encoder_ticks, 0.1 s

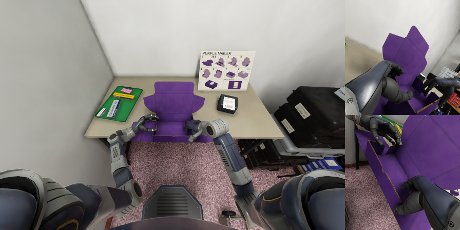R joints 60 15 -77 111 21 -79 -7, 426 -108 860, -4 -1 -100, 86 51 -4, 63, tips 16 14 127, 20 87 127, 4 97 126, -12 98 122, -27 97 106. L joints -25 14 57 67 82 -86 -36, 483 97 887, -2 -99 -17, -95 8 -32, 57, tips 21 -14 125, 21 -85 125, 5 -88 125, -8 -93 121, -24 -93 108. Torso joints 605. Base. Head 0 52. Camera 103 -1 1460, 62 0 -79, 0 -100 0
2731,2221,1175,3306,2287,1150,1968,63,16,14,127,20,87,127,4,97,126,-12,98,122,-27,97,106,1764,2207,2698,2808,2986,1071,1636,57,21,-14,125,21,-85,125,5,-88,125,-8,-93,121,-24,-93,108,605,0,0,2048,2048,2640

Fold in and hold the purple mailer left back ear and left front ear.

2863,2046,1204,3338,2270,1179,1740,75,15,9,126,20,91,126,4,95,125,-12,94,122,-28,95,107,1773,2212,2698,2781,2969,1071,1634,65,16,-8,125,21,-88,125,4,-88,125,-12,-90,122,-29,-92,108,604,0,0,2048,2049,2639
